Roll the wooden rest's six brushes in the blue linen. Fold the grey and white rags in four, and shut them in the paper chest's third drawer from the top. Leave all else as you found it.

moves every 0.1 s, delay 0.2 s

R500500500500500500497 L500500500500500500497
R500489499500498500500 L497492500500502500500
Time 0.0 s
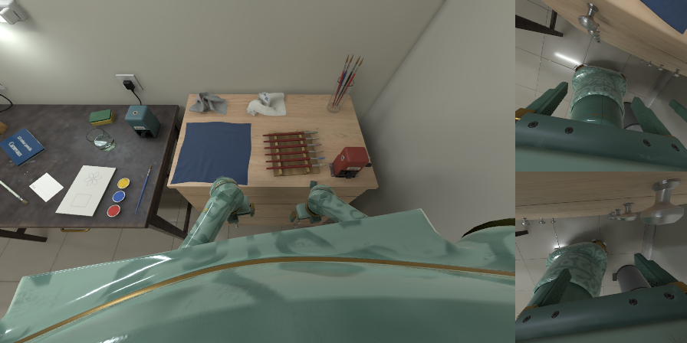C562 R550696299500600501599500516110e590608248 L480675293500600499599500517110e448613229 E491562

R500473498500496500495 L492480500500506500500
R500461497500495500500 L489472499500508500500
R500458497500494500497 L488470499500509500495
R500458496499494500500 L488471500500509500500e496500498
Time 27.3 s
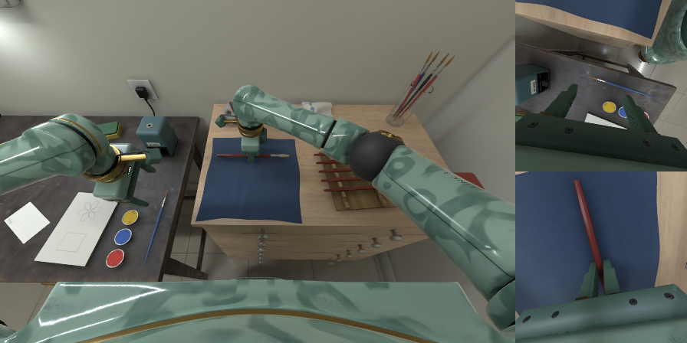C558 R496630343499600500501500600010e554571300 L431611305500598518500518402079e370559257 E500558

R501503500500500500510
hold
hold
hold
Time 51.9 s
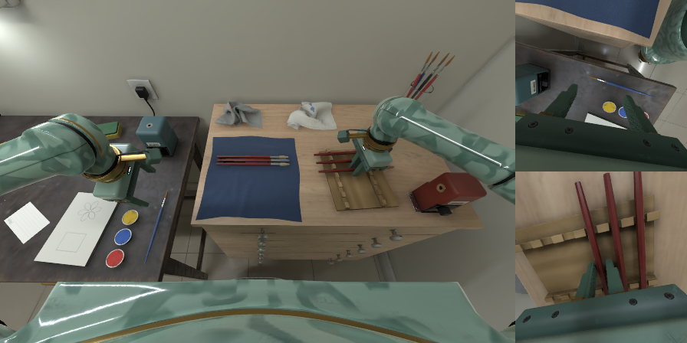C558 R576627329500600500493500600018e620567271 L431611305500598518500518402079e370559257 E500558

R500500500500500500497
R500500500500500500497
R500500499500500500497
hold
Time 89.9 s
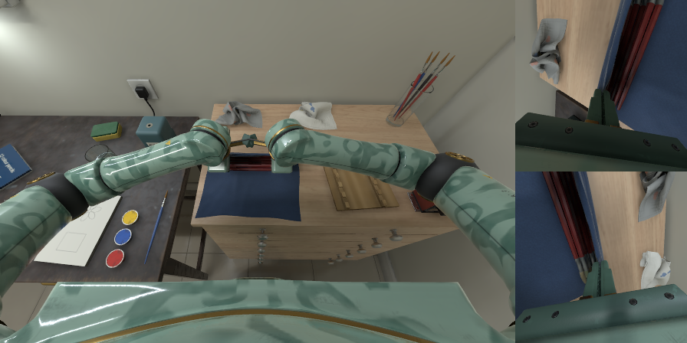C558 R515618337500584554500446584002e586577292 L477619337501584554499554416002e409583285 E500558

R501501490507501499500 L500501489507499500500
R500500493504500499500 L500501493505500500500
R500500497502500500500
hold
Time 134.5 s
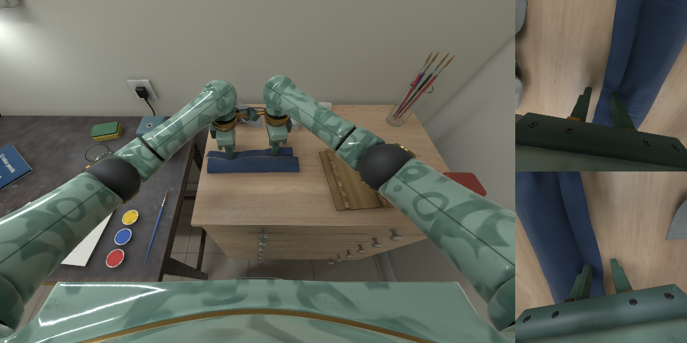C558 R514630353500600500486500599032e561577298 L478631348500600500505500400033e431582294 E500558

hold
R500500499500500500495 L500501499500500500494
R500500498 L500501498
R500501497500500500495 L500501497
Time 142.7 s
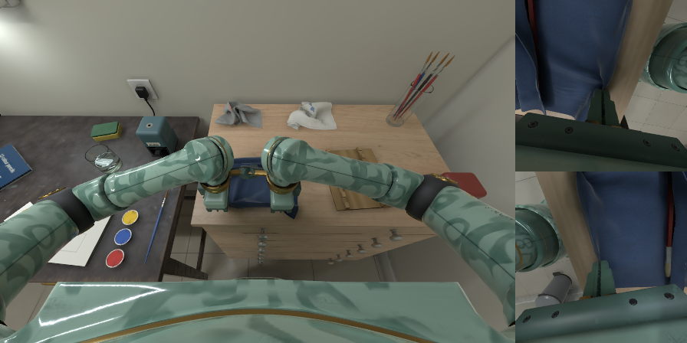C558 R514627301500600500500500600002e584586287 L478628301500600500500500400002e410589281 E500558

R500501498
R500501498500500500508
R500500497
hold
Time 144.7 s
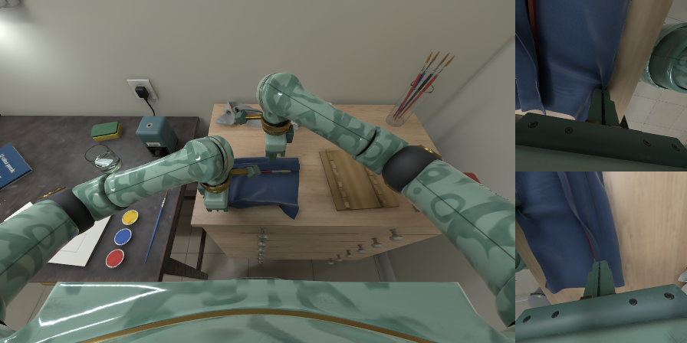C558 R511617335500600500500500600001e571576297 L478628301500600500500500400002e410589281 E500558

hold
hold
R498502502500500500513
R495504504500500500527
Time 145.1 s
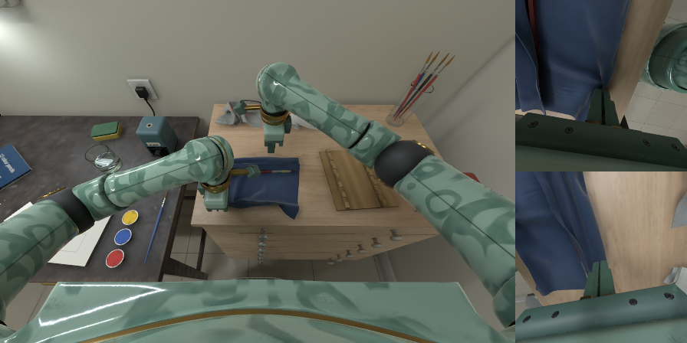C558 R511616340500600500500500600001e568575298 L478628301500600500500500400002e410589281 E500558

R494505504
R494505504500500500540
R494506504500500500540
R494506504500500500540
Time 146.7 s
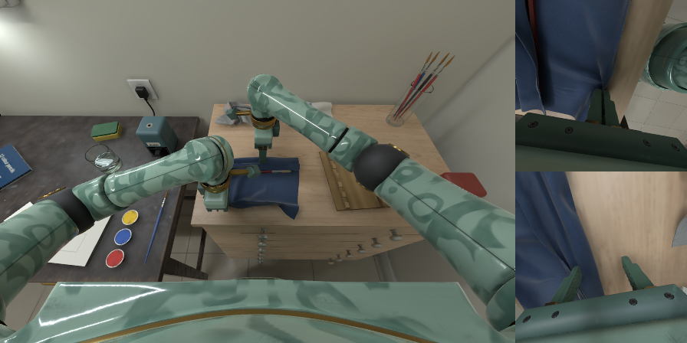C558 R505625345500600500500500600070e559577297 L478628301500600500500500400002e410589281 E500558

R500500495
R500500494
R500500494
R500500494
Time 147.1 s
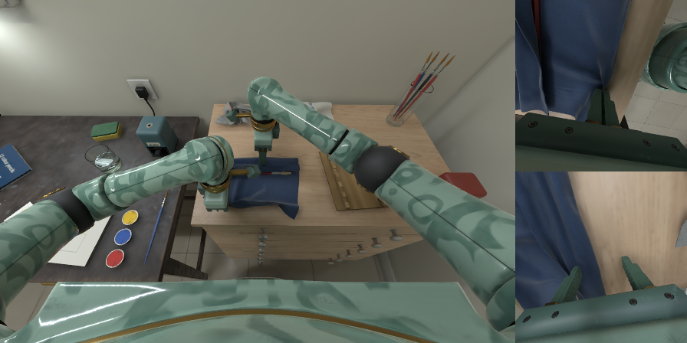C558 R505625344500600500500500600070e559578297 L478628301500600500500500400002e410589281 E500558

R500500494
R500499493
R500499492
R500500492
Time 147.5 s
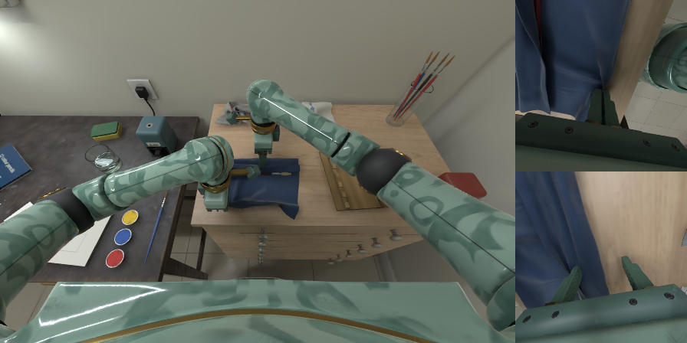C558 R505626342500600501500499600070e561579296 L478628301500600500500500400002e410589281 E500558

R500500493
R500499493
R500499493e502505497
R501498492
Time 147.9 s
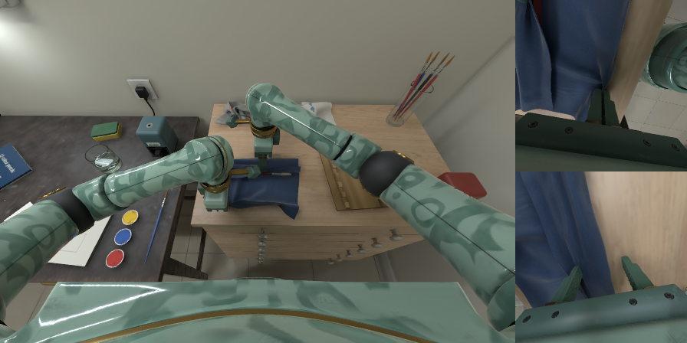C558 R505626339500600501500499600070e562580296 L478628301500600500500500400002e410589281 E500558

R503492493
R505484495
R506480497
R505481497
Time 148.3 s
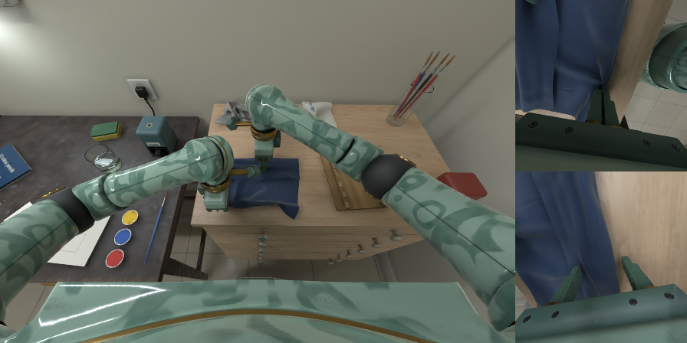C558 R505624336500600501500499600070e564580295 L478628301500600500500500400002e410588281 E500558

R504488498
hold
hold
hold
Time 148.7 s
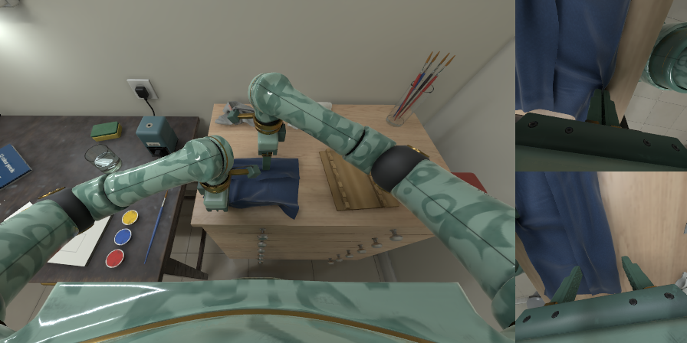C558 R507617335500600501500499600070e568577297 L478628301500600500500500400002e410589281 E500558

R503499483500500500494
R507499466
R509500458e523505492
R509500458499500500494e521505492
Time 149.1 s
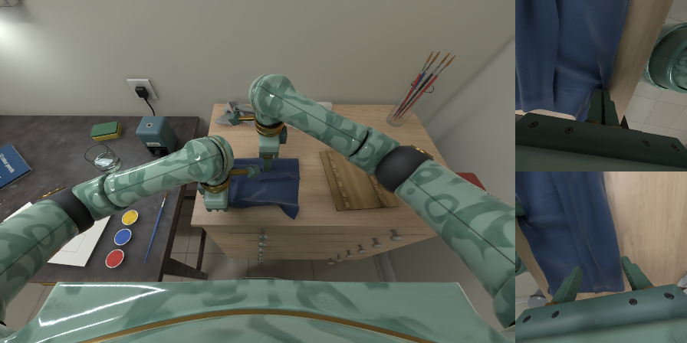C558 R508617330500600501500499600064e569577297 L478628301500600500500500400002e411588281 E500558

R508500458e520503493
R508501460499500500494e518501495
R507503468e513502494
R504507476499500500494e508505494
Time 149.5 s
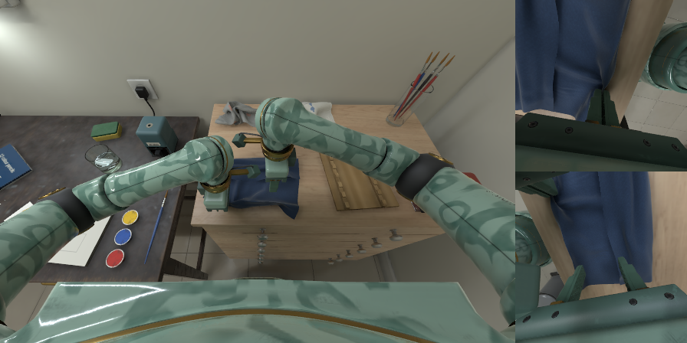C558 R512617313500600501500499600052e579579294 L478629301500600500500500400002e410589281 E500558

R502508481e504507494
R502509483499500500494e504508493
R502510489
R501513495500500500496
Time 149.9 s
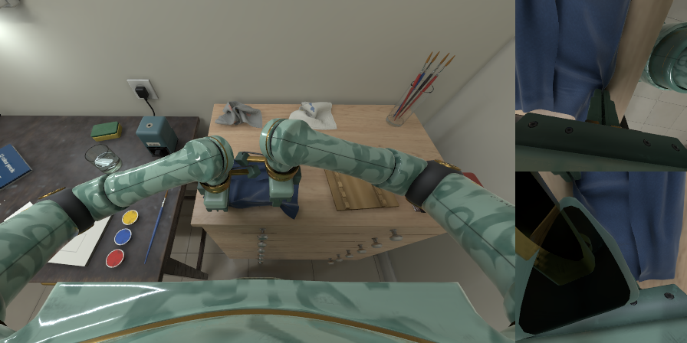C558 R513620304500600500500500600040e583581291 L478628301500600500500500400002e410589281 E500558

R500513499
R500513500
R500513500
R500512500
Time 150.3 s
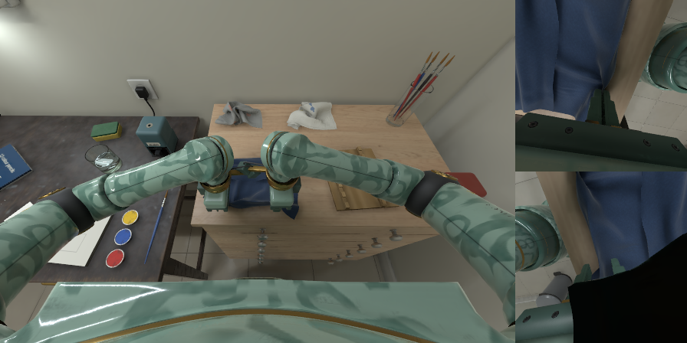C558 R513625302500600500500500600036e583585288 L478629301500600500500500400002e410589281 E500558

R500507500
hold
R500500499
R500500499500500499494
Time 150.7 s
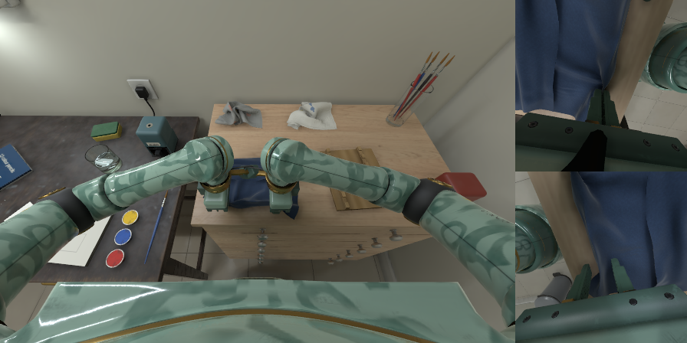C558 R513630302500600500500500600036e583588285 L478628301500600500500500400002e410589281 E500558

hold
R500499500500500500500
hold
hold
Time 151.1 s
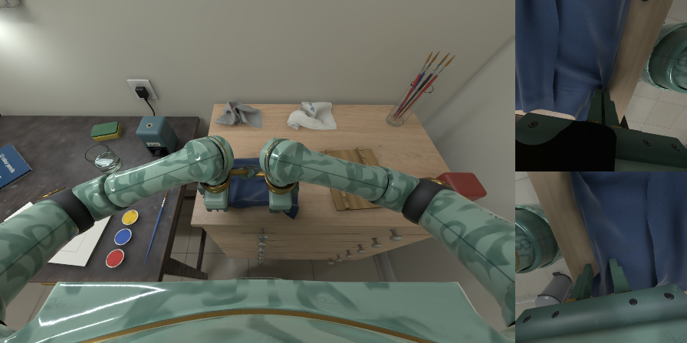C558 R513630302501600500500500600030e583588286 L478629301500600500500500400002e410589281 E500558

hold
R500500500500500500494
hold
R500500499500500500496
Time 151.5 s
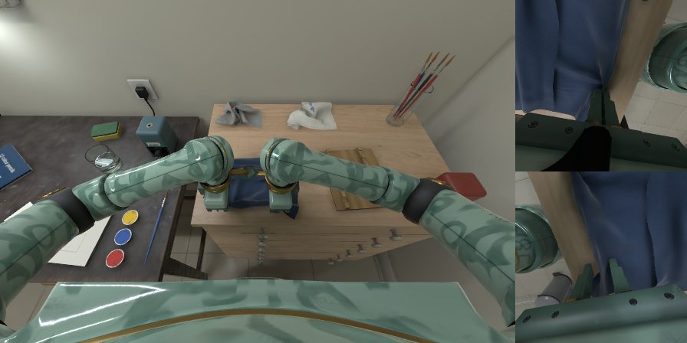C558 R514630302500600500500500600024e583588285 L478629301500600500500500400002e410589281 E500558

hold
R500499500500500500494
R500499500
R500500500500500500497
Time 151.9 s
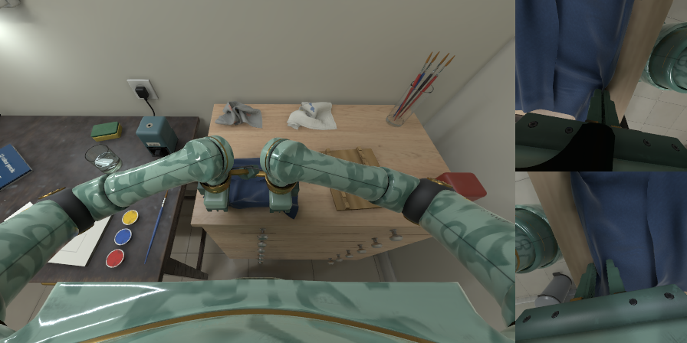C558 R513630302500600500500500600014e583588285 L478628301500600500500500400002e410589281 E500558

hold
hold
hold
R500499499500500500497
hold
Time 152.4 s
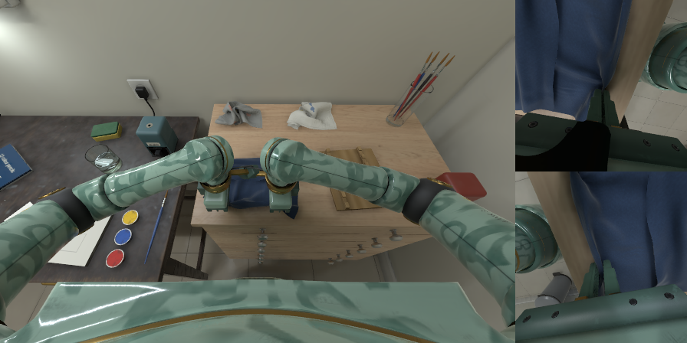C558 R514630302500600500500500600011e583588285 L478628301500600500500500400002e410589281 E500558

R500500500500500500497
R500500500
hold
hold
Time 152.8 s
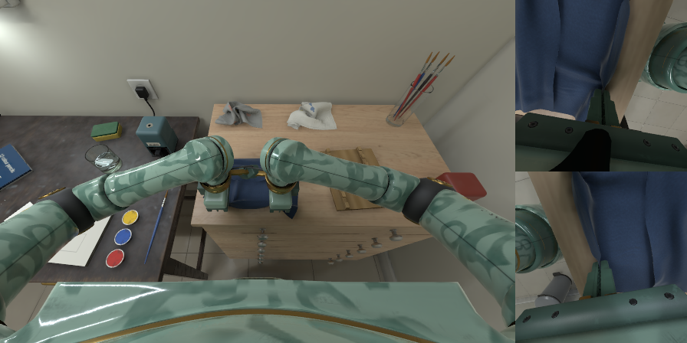C558 R513629302500600500500500600003e583588286 L478628301500600500500500400002e410589281 E500558

R500500500
R500500500500500500504
R500500499
hold
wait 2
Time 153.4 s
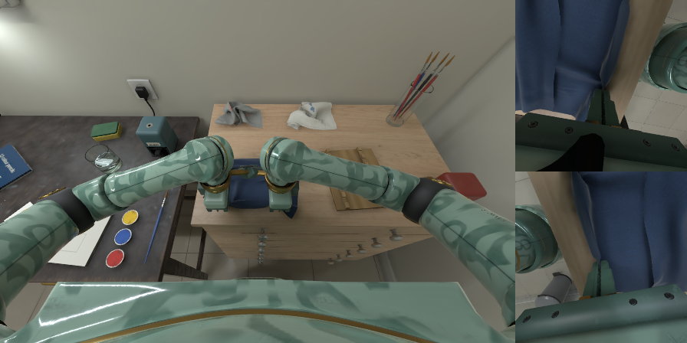C558 R513629302500600500500500600003e583587286 L478629301500600500500500400002e410589281 E500558

hold
hold
R500494502e499499501 L500495502
R500489504 L500491504
R500486505 L500489505
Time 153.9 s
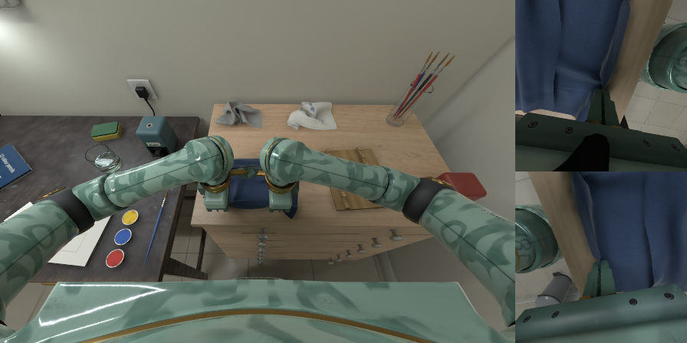C558 R513628302500600500500500600003e583587286 L478628301500600500500500400002e410588282 E500558

R500486505 L500489504
R500485504 L500489504
R500486504 L500489504
R500486505 L500489505
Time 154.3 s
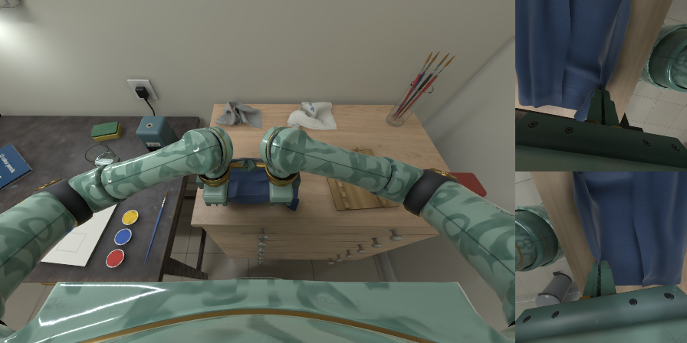C558 R513624304500600500500500600003e583584288 L478624303500600500500500400002e410586284 E500558

R500486505 L500489505
R500486504 L500489505
R500486505 L500489505
R500488506 L500490505
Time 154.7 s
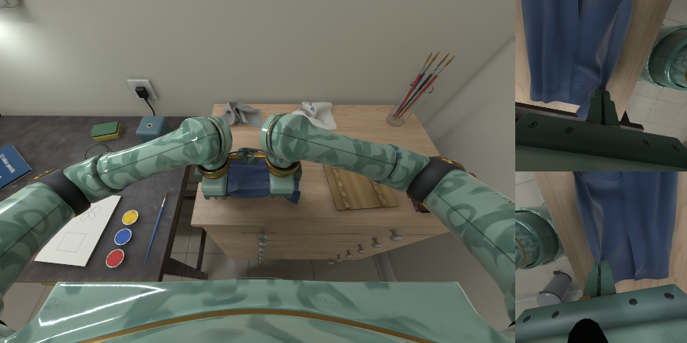C558 R513618306500600500500500600003e583579292 L478620305500600500500500400002e410582287 E500558

R500490507e498496504 L500491506
R500491508 L500492506
R500492507 L500492507
R500491507 L500491507
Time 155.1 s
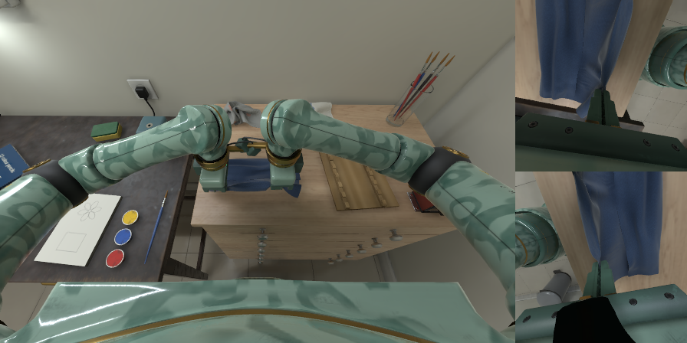C558 R513613309500600500500500600003e583575295 L478615308500600500500500400002e410578290 E500558

R500491507 L500492507
R500491508 L501492506e502497502
R500492508 L501492506
R500491508 L500492507
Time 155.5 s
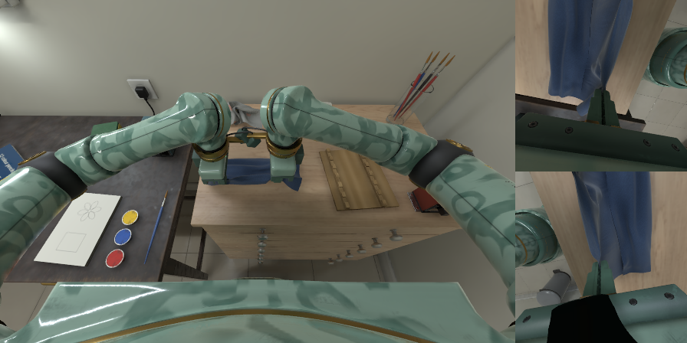C558 R513609312500600500500500600003e582573297 L478612311500600500500500400002e410575292 E500558

R500492507 L500492507
R500492506 L500492506
R500493504 L500493505
R500494504 L500494505
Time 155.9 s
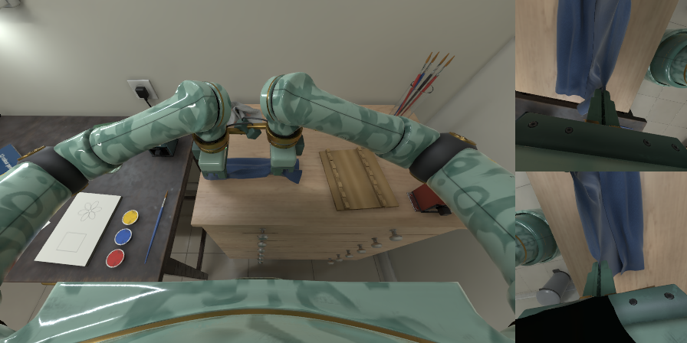C558 R513606315500600500500500600003e581570298 L478609314500600500500500400002e411573294 E500558

R500494504 L500494506
R500494504 L500494506
R500494504 L500493505
R500494504 L500493505
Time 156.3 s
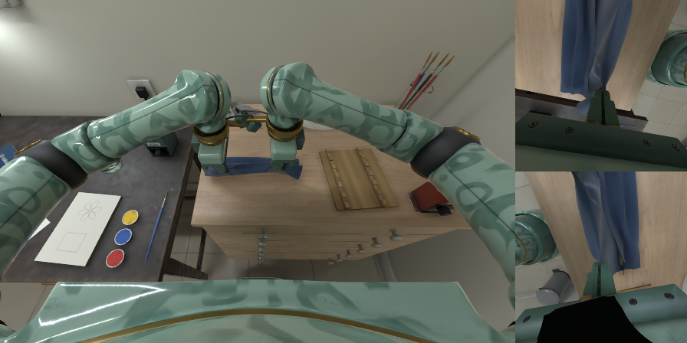C558 R513604317500600500500500600003e581568299 L478607317500600500500500400002e412571295 E500558

R500494504 L500494505
R500496502 L500496503
hold
hold
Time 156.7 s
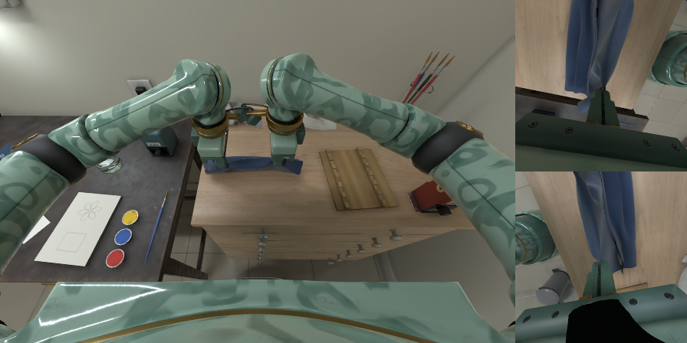C558 R513602319500600500500500600003e581566300 L478604319500600500500500400002e412569296 E500558

hold
hold
hold
hold
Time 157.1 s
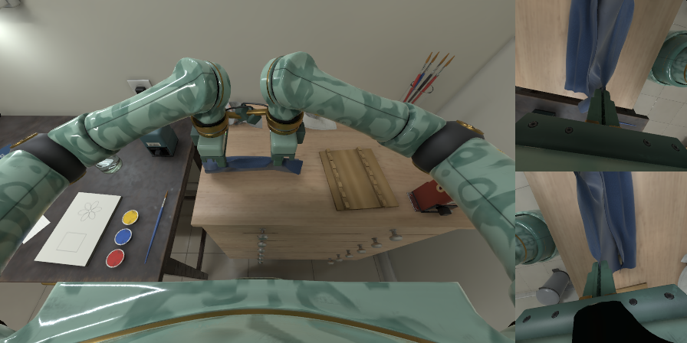C558 R513602319500600500500500600003e581565300 L478604319500600500500500400002e412568297 E500558

hold
hold
hold
hold
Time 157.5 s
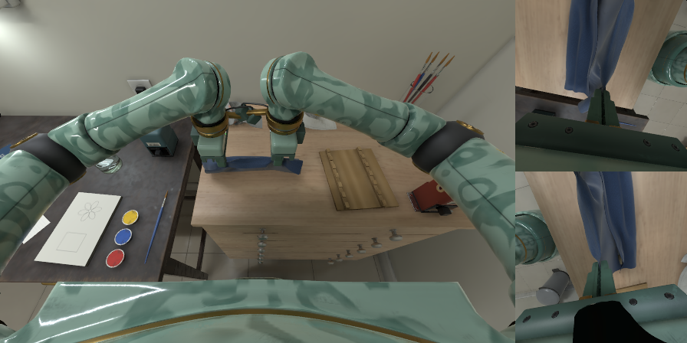C558 R513602319500600500500500600003e581565300 L478604319500600500500500400002e412568297 E500558

hold
hold
R500497501 L500498502
R500496503 L500496504
R500496504 L500494504
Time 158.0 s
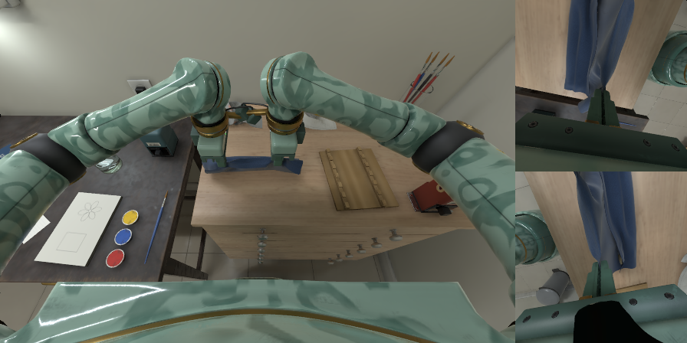C558 R513602319500600500500500600003e581565300 L478604319500600500500500400002e412568297 E500558

R500496504 L500494504
R500495504 L500495504
R500495504 L500495504
R500496504 L500495504
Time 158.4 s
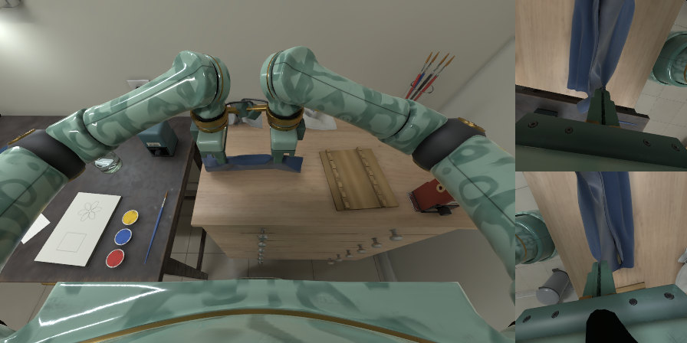C558 R513600321500600500500500600003e580564301 L478602321500600500500500400002e413567298 E500558

R500496504 L500495504
R501495504 L500495504
R501496503 L500495504
R500497502
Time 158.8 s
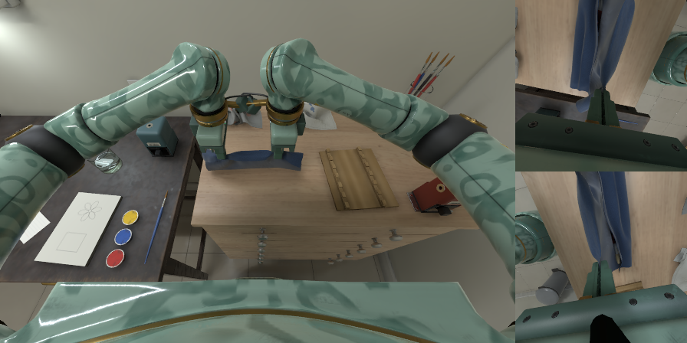C558 R513599323500600500500500600003e580563302 L478600323500600500500500400002e413565298 E500558

L500498501
hold
R500500499
hold
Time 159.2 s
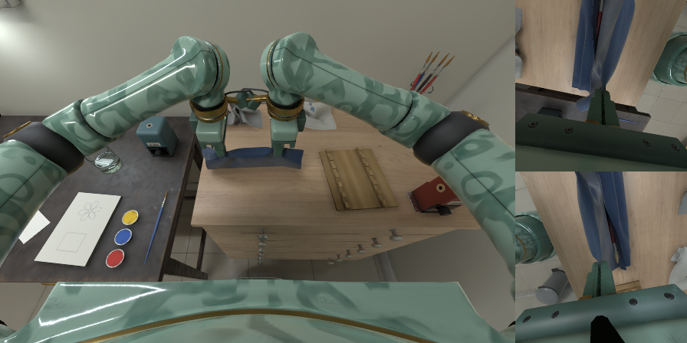C558 R513597324500600500500500600003e580562302 L478599324500600500500500400002e413564299 E500558

hold
hold
hold
hold
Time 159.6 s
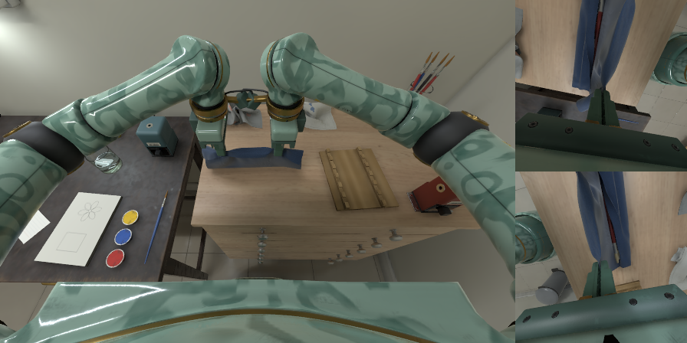C558 R513597324500600500500500600003e580562302 L478599324500600500500500400002e413564299 E500558

hold
R500499505e498504500 L500499505e503504500
R500498511 L500498510
R500499513 L500498513
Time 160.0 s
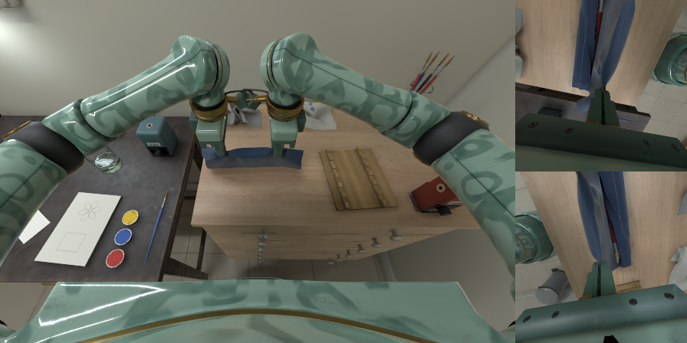C558 R513597324500600500500500600003e580562302 L478599324500600500500500400002e413564299 E500558

R500498514 L500497514
R500498513 L500497513
R500498513 L500497513
R500500515 L500500515e504495503
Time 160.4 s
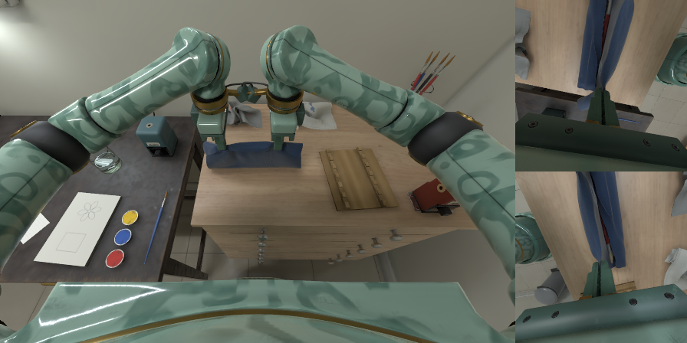C558 R513597329500600500500500600003e578562302 L478598329500600499500499400002e416564300 E500558

R500502516 L500502516e505496503
R500503516 L501503516
R500504516 L501502516
R500503516 L500502516
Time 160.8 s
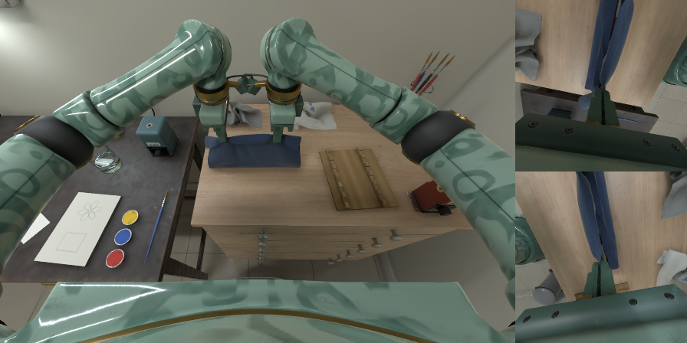C558 R514597335500600500500500600003e575562303 L478599335500600499500499400002e418563301 E500558

R500503516e490506499 L500503516
R500505515 L500506515
R500508514 L500508514
R500509513 L500509513
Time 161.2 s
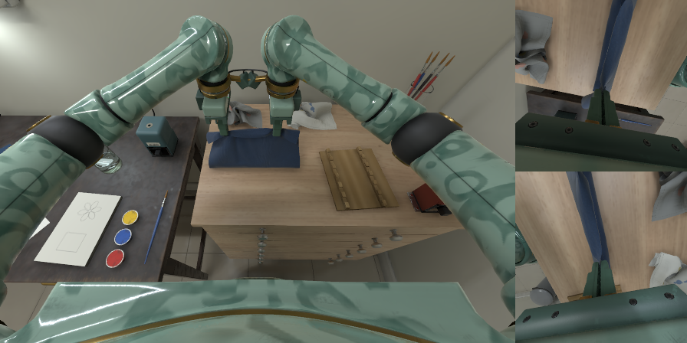C558 R514599342500600499500501600003e571564303 L478600342500600499500499400002e422563302 E500558

R500509513 L500508514
R500508514 L500508514
R500509513 L500509513501500500500
R500510512502500500500 L500510511502500500500
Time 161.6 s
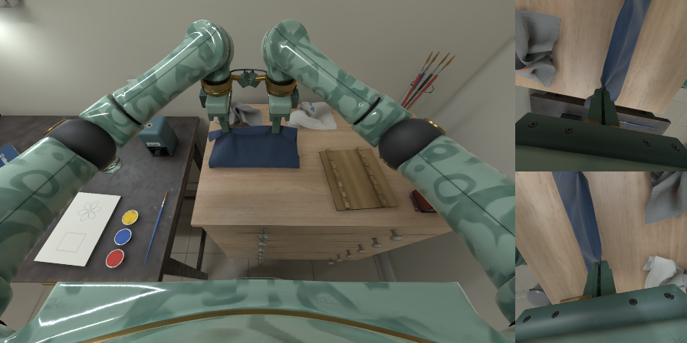C558 R514602348500600499500501600003e567566303 L478604348500600499500499400002e426566302 E500558

R500512509 L500511510
R500512508502500500500 L501512509502500500500
R500512508502500500500 L500512508502500500500
R500512508502500500500 L500512508502500500500
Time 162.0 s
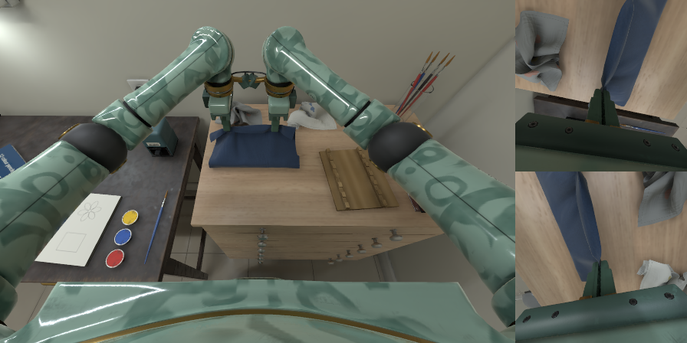C558 R514607353500600501500499600003e563568302 L478608354500600501500501400002e430568302 E500558

R500512508502500500500 L500512508502500500500
R500512506502500500500 L500512506502500500500
R500512504 L500512504
R500512503502500500500 L500512503
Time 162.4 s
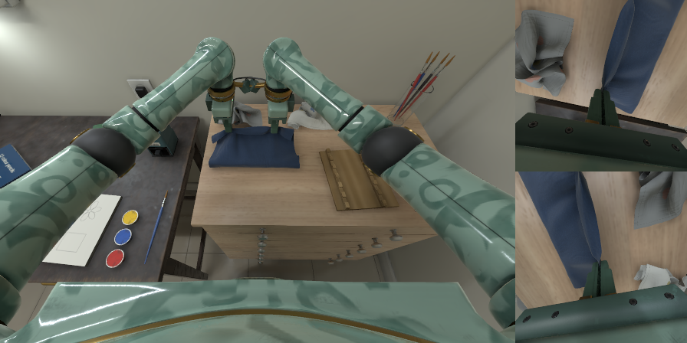C558 R514612357500600503500497600003e560570301 L478614357500600503500503400002e433570301 E500558

R500513503 L500513502501501500500
R500513502 L500513502502500500500
R500513502 L500512502
R500512501501500500500 L500512501
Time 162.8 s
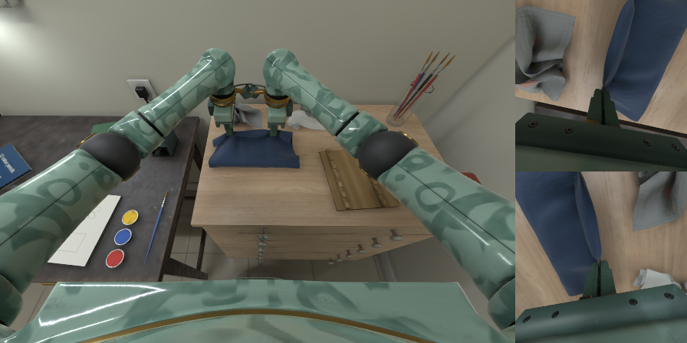C558 R514618359500600505500495600003e559571300 L478619359500600504499504400002e434572300 E500558

R501512499 L500513499
R500512497 L500513498
R500512497 L500511498
R500507498 L500507498
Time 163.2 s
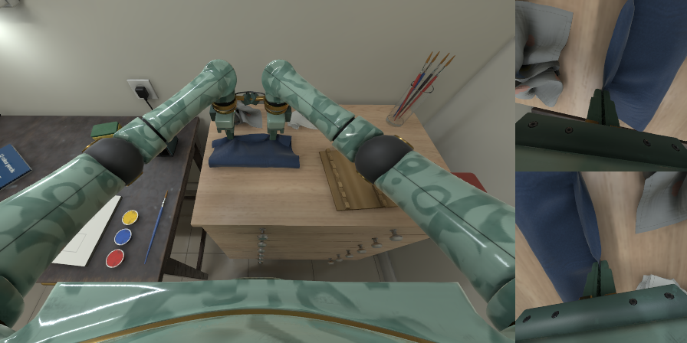C558 R514623359500600505500495600003e558573299 L478625359500600505500505400002e435574299 E500558

R500502500 L500502499
hold
hold
hold
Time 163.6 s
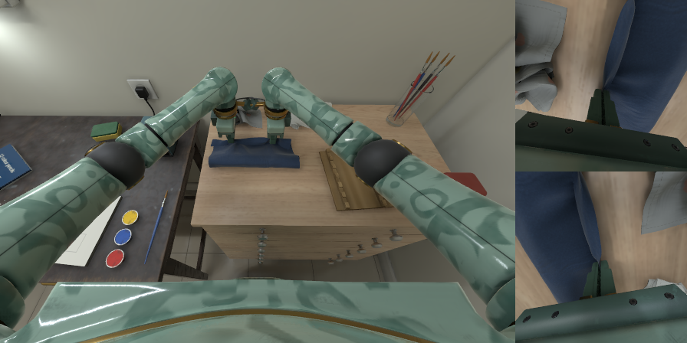C558 R514627359500600505500495600003e558575299 L478628359500600505500505400002e435576298 E500558

hold
hold
hold
L500499499
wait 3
R500499501 L500499501
R500499503501500500500 L500499503501500500500
R500499504 L500499504
